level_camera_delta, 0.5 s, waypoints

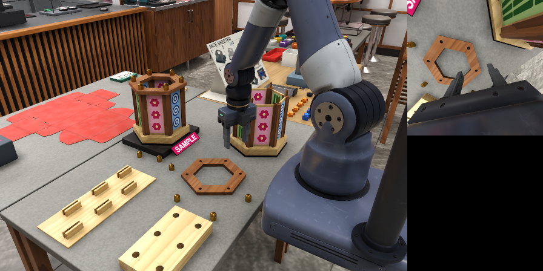R 98 519 877, 0 100 1, 87 -1 50, 58. Base. Camera 628, 0 49 87, 100 1 0

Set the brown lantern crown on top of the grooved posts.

R493594496499500501500 B500500500
